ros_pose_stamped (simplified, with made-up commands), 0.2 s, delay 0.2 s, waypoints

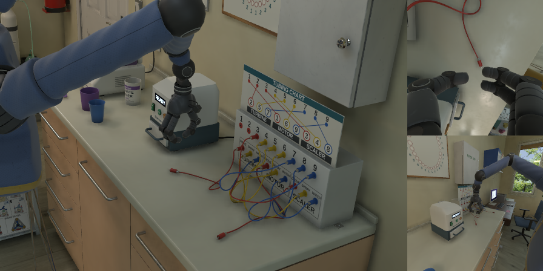R 652 -67 1034, 0 1 -100, -92 -39 0, 24, tips 0 -24 159, 15 22 160, -15 23 160. Base. Camera 79 -1747 1909, 33 84 -44, 94 -34 5
pose: {position: {x: 0.6521, y: -0.0670, z: 1.0341}, orientation: {x: -0.834, y: 0.552, z: 0.005, w: 0.005}}
gripper: {position: 0.0239}
thumb: {thumb_x: 0.0000, thumb_y: -0.0240, thumb_z: 0.1585}
index: {index_x: 0.0152, index_y: 0.0222, index_z: 0.1600}
middle: {middle_x: -0.0152, middle_y: 0.0226, middle_z: 0.1601}
base: {forward: 0.0000, left: 0.0000, turn_left: 0.000}

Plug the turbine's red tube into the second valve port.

pose: {position: {x: 0.6242, y: -0.0568, z: 1.0023}, orientation: {x: -0.911, y: 0.412, z: 0.003, w: 0.005}}
gripper: {position: 0.0240}
thumb: {thumb_x: 0.0000, thumb_y: -0.0243, thumb_z: 0.1585}
index: {index_x: 0.0152, index_y: 0.0221, index_z: 0.1599}
middle: {middle_x: -0.0152, middle_y: 0.0227, middle_z: 0.1600}
base: {forward: 0.0002, left: 0.0000, turn_left: 0.000}
